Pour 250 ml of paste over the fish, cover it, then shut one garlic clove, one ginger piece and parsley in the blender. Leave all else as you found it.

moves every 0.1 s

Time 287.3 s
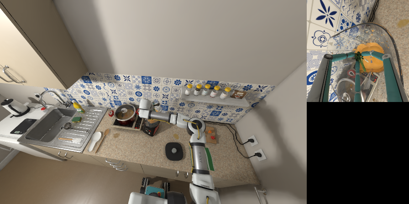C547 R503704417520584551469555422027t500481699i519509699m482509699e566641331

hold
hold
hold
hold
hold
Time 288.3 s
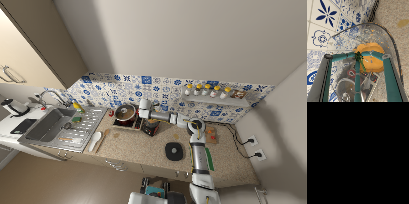C547 R503704417520584551469555422027t500481699i519509699m482509699e566641331

hold
hold
hold
hold
hold
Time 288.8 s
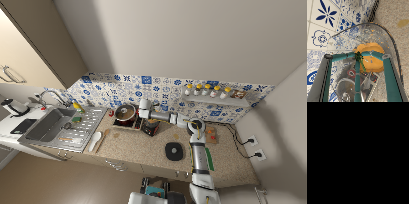C547 R503704417520584551469555422027t500481699i519509699m482509699e566641331

hold
hold
hold
Rt500504499i495497499m505498499
Rt500501500i500500501m500500501
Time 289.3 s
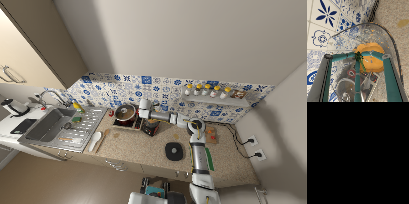C547 R503704417520584551469555422028t500481699i519509699m482509699e566641331

Rt500499500i501501500m499501500
Rt500496501i501502500m499501500
Rt500496500i502502499m498501499
Rt500496500m498501500
Rt500490500i507505500m493505500
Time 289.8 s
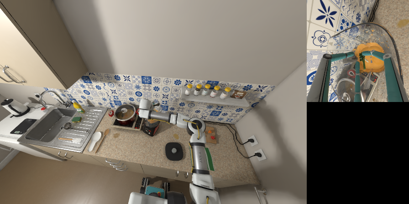C547 R503704417520584551469555422033t500478700i521511699m479511699e566641331

Rt500486500i511507501m489508501
Rm491506501
Ri508505501m495503500
Ri506504500
Ri505504500m498501500
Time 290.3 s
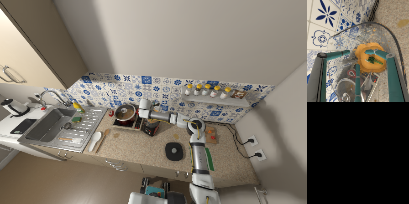C547 R503704417520584551469555422058t500464700i531518700m470517699e566641330

Rm498501500
Rm498501500
R498493498
R498483498m498501500e497490498
R498468499i502501500
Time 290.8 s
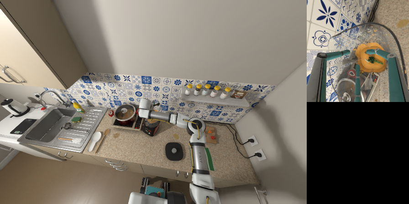C547 R503703417520584551469554422061t500464700i533520700m468518700e566640330

R499454498i501500500
R502445496500501500500
R507441494i498498500m501500500
R521449486501503499500i497498500
R538463476503506498500e535477486
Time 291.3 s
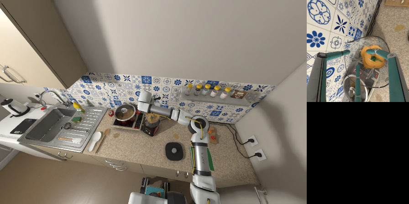C547 R504684416520584551469555422062t500464700i534519700m468519700e567630327

R555480466504508498500e552483483
R565494460504509498500
R567508456502509499500
R564520453500509499500
R556533451498507500500
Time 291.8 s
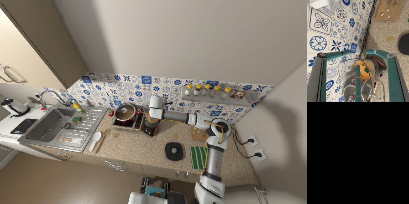C547 R530680401528581552461559429060t500464700i532518700m468519700e591627319

R545546451495506502500e552518479
R533556452493504503500e546525482
R523563454490502505500e538528485
R517567456489501505500
R514569457489500506500
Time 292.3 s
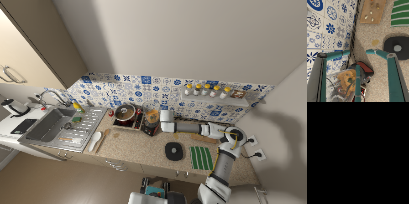C547 R541700378526586543455551427060t500464700i532518700m468519700e605634309

R513570457489500506500
R514571456489500506500
R514570456489500506500
R514571456489500506500e527537480
R513570457489500507500
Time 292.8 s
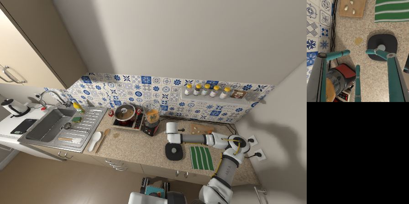C547 R547730360519594530451535420060t500464700i532518700m468519700e616650303

R513570457489501507500
R513567459490501506500
R512562462491500505500
R510552467493500504500
R507539475494500504500
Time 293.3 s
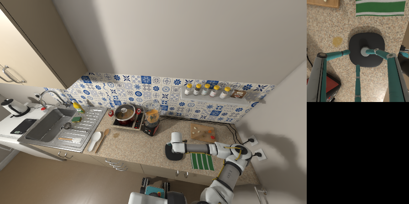C547 R551756343511598517448520417060t500464700i532518700m468519700e624664294

R504525483
R502512491
hold
hold
hold
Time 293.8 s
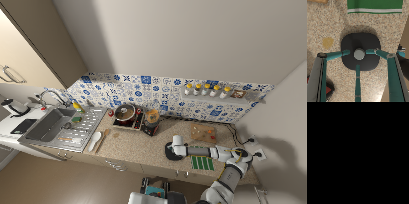C547 R553763339509599514448516416060t500464700i532518700m468519700e626667292

hold
hold
R499499500
hold
hold
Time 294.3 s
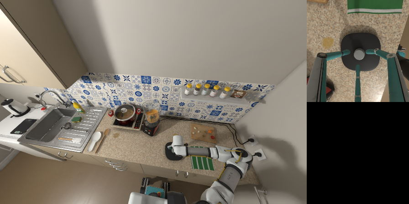C547 R553763339509599514448516416060t500464700i532518700m468519700e626667292

R499499500
hold
hold
hold
hold
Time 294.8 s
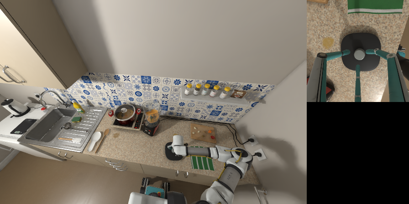C547 R553763339509599514448516416060t500464700i532518700m468519700e626667292

hold
hold
hold
hold
hold
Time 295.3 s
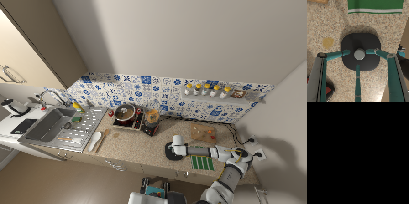C547 R553763339509599514448516416060t500464700i532518700m468519700e626667292

hold
hold
hold
hold
hold
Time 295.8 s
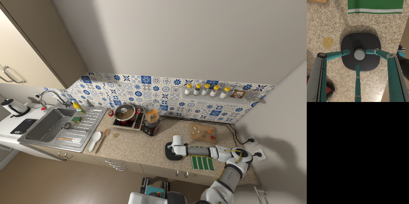C547 R553763339509599514448516416060t500464700i532518700m468519700e626667292

hold
hold
hold
hold
hold
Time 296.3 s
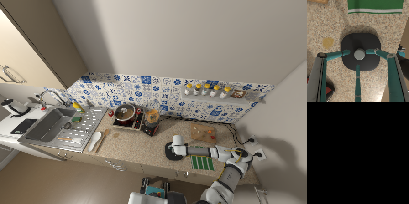C547 R553763339509599514448516416060t500464700i532518700m468519700e626667292

hold
hold
hold
hold
hold
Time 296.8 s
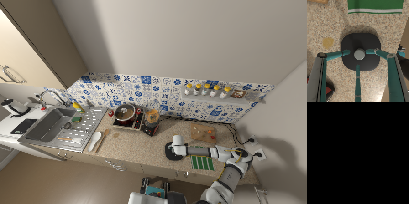C547 R553763339509599514448516416060t500464700i532518700m468519700e626667292

hold
hold
hold
hold
hold
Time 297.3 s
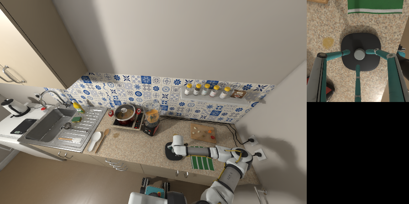C547 R553763339509599514448516416060t500464700i532518700m468519700e626667292

hold
hold
hold
hold
hold
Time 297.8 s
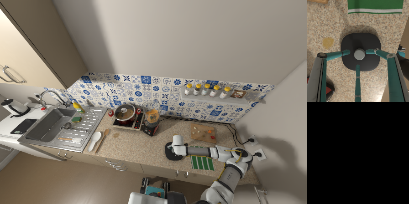C547 R553763339509599514448516416060t500464700i532518700m468519700e626667292

hold
hold
hold
hold
hold
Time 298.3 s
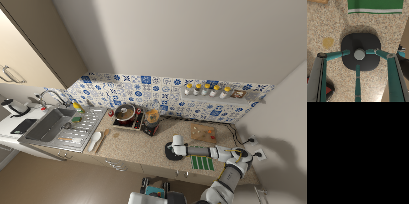C547 R553763339509599514448516416060t500464700i532518700m468519700e626667292

hold
hold
hold
hold
hold
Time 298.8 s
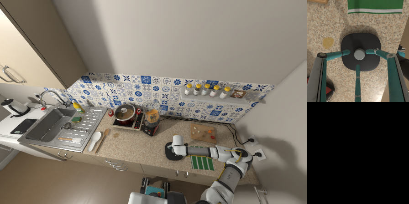C547 R553763339509599514448516416060t500464700i532518700m468519700e626667292

hold
hold
hold
hold
hold
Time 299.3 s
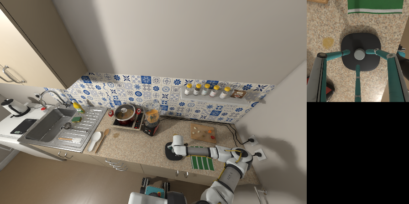C547 R553763339509599514448516416060t500464700i532518700m468519700e626667292

hold
hold
hold
hold
hold
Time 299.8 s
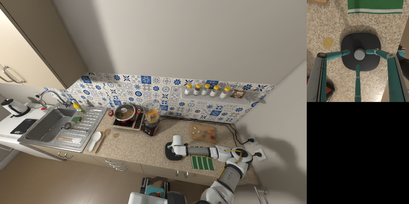C547 R553763339509599514448516416060t500464700i532518700m468519700e626667292

hold
hold
hold
hold
hold
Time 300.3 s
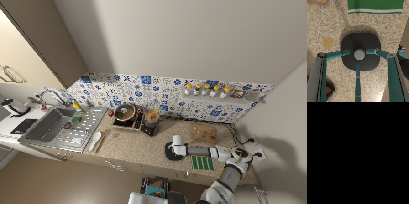C547 R553763339509599514448516416060t500464700i532518700m468519700e626667292

hold
hold
hold
hold
hold
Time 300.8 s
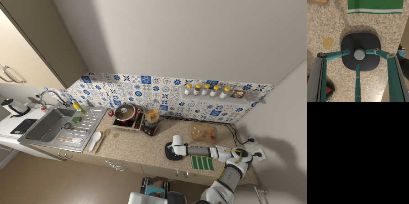C547 R553763339509599514448516416060t500464700i532518700m468519700e626667292

hold
hold
hold
hold
hold
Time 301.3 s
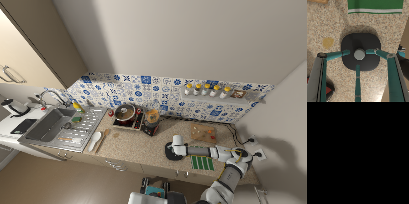C547 R553763339509599514448516416060t500464700i532518700m468519700e626667292

hold
hold
hold
hold
hold
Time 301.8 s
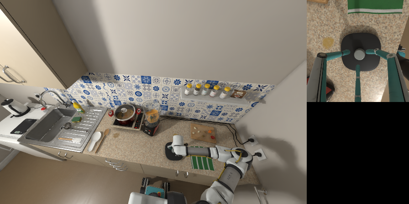C547 R553763339509599514448516416060t500464700i532518700m468519700e626667292

hold
hold
hold
hold
hold
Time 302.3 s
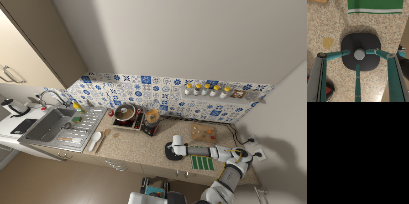C547 R553763339509599514448516416060t500464700i532518700m468519700e626667292

hold
hold
hold
hold
hold
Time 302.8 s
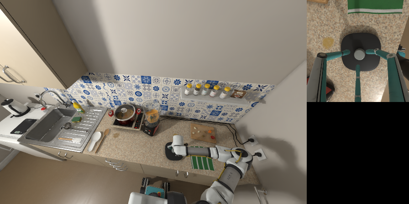C547 R553763339509599514448516416060t500464700i532518700m468519700e626667292

hold
hold
hold
hold
hold
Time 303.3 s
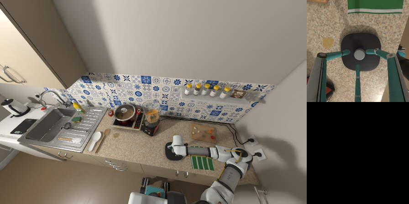C547 R553763339509599514448516416060t500464700i532518700m468519700e626667292

hold
hold
hold
hold
hold
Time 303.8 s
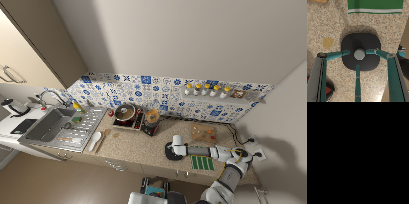C547 R553763339509599514448516416060t500464700i532518700m468519700e626667292

hold
hold
hold
hold
hold
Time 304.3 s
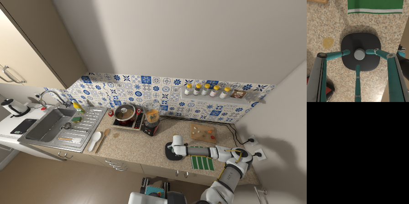C547 R553763339509599514448516416060t500464700i532518700m468519700e626667292

hold
hold
hold
hold
hold
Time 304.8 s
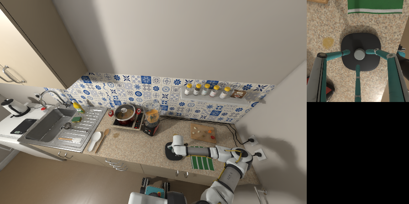C547 R553763339509599514448516416060t500464700i532518700m468519700e626667292

hold
R498500499t500499500
R498508499t500497500i502501500m498501500
R498516499t500497500e499506500
R498523499m498501500
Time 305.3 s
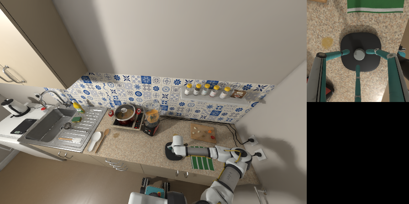C547 R553765339509599513448516416064t500461700i533519700m467519700e625668292

R498526499i501501500
R498525499
R499522499
R499514499
hold
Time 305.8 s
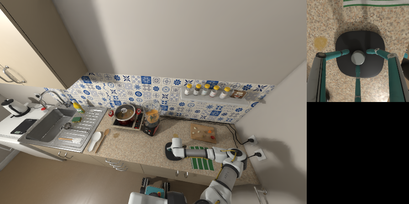C547 R553775339509599513448516416065t500461700i534520700m466520699e624674293

hold
hold
hold
hold
Rm499501501
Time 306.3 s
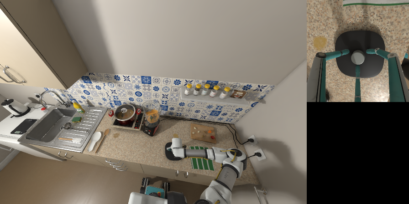C547 R552776339508599513448516416065t500461700i534519699m466519699e624674293

hold
hold
Ri501502501m498502501
hold
Rt500501500i500501500m500501500
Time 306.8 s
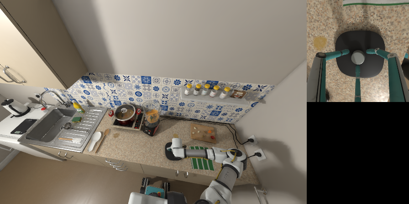C547 R552776339508599514448516416065t500461700i534519700m466519700e624674293

Rt500506500i495497500m505497500
Rt500512500i490494500m510494500
Rt500512500m511494500
Rt500506500i489494500m511494500
Rt500505500i495498500m501500500
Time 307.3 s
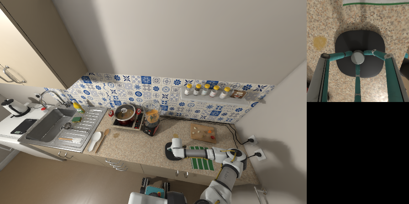C547 R552776339508599514448516416044t500473700i525514700m474515700e624674293

Rt500502499i498500499m502499499
Rt500511497i488494496m513494496
Rt500518494i478487492m524487492
Rt500522493i472483490m530483490
hold
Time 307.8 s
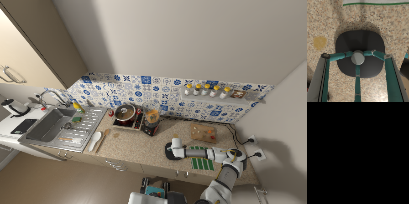C547 R552776339508599514448516416039t500476699i523513699m476514699e624674293

Ri473484490
Rm528485490
R500501499i473485490
hold
R500495499
